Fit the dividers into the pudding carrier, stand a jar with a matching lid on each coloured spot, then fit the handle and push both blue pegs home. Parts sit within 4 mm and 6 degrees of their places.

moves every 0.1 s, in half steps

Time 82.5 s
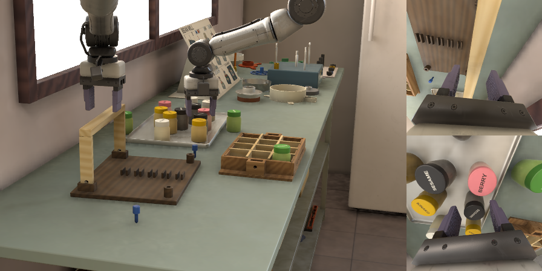C516 R502622737500600500599500517060e574539724 L445595640500600500402500518055e457508569

R500518500
hold
hold
R500500500502500499475
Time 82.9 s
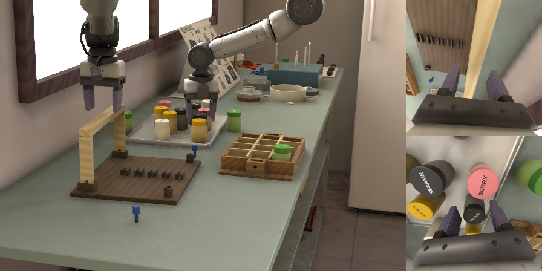C516 R502623737500600500599500517060e573539724 L445595640500600500402500518055e457508569

hold
R499500498
hold
hold
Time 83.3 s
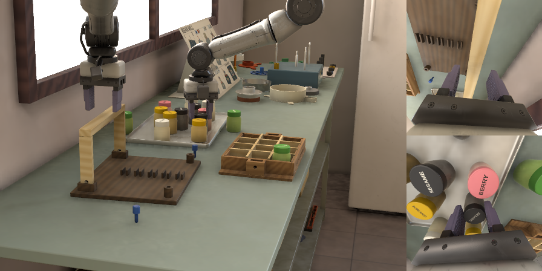C516 R502623737500600501599500517040e573539723 L445595640500600500402500518055e457508569

hold
R500498500
R500490500
R500478500500500500490
R501460502
